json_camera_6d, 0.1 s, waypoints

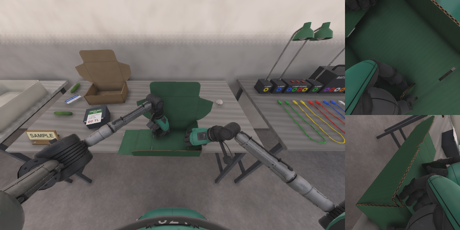R 119 143 625, 6 33 94, -100 6 4, 46, tips 21 22 125, 22 86 125, 4 81 125, -12 78 121, -27 82 109. L -97 97 674, -55 50 67, -83 -43 -35, 22, tips 23 -47 121, 23 -67 124, 1 -100 125, -13 -106 122, -28 -103 103. Base. Head 0 43. Camera 1377, 0 -69 -72
{"right": {"position": [0.119, 0.143, 0.625], "rotation": [0.042, 0.941, -0.336, -0.997, 0.060, 0.042], "gripper": 0.046, "thumb": [0.021, 0.022, 0.125], "index": [0.022, 0.086, 0.125], "middle": [0.004, 0.081, 0.125], "ring": [-0.012, 0.078, 0.121], "little": [-0.027, 0.082, 0.109]}, "left": {"position": [-0.097, 0.097, 0.674], "rotation": [-0.112, 0.748, -0.654, -0.830, -0.432, -0.352], "gripper": 0.022, "thumb": [0.023, -0.047, 0.121], "index": [0.023, -0.067, 0.124], "middle": [0.001, -0.100, 0.125], "ring": [-0.013, -0.106, 0.122], "little": [-0.028, -0.103, 0.103]}, "base": [0.000, 0.000, 0.000], "head": [0.000, 0.750]}

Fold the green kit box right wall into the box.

{"right": {"position": [0.115, 0.118, 0.634], "rotation": [0.067, 0.992, -0.108, -0.995, 0.074, 0.068], "gripper": 0.038, "thumb": [0.016, 0.029, 0.123], "index": [0.021, 0.092, 0.125], "middle": [0.004, 0.084, 0.125], "ring": [-0.012, 0.082, 0.121], "little": [-0.027, 0.085, 0.109]}, "left": {"position": [-0.102, 0.108, 0.679], "rotation": [-0.112, 0.725, -0.680, -0.785, -0.484, -0.386], "gripper": 0.007, "thumb": [0.022, -0.073, 0.106], "index": [0.021, -0.042, 0.115], "middle": [0.010, -0.111, 0.124], "ring": [-0.012, -0.107, 0.122], "little": [-0.028, -0.103, 0.103]}, "base": [0.000, 0.000, 0.000], "head": [0.004, 0.749]}
